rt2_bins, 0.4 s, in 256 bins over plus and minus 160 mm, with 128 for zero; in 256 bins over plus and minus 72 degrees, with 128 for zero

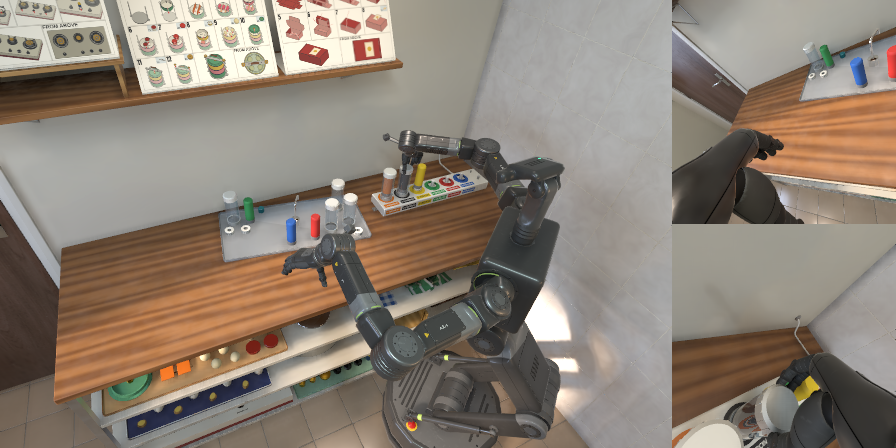R 537 -498 1013, 1 0 -100, -1 -100 0, 50, tips 9 12 124, 25 77 126, 7 78 125, -10 43 56, -22 41 51. L 511 339 1109, 0 0 -100, -100 0 0, 96, tips 15 12 123, 21 -106 124, 4 -106 125, -13 -107 122, -28 -104 102. Base. Camera 56 1009 2064, 36 -65 -68, -86 -52 4

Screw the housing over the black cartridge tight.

0 128 128 128 128 128 110 167 129 129 127 127 127 127 128 128 128 128 128 128 128 128 128 129 128 128 128 128 128 0 128 128 128 128 128 128 128 128 128 128 128 128 128 128 128 128 128 128
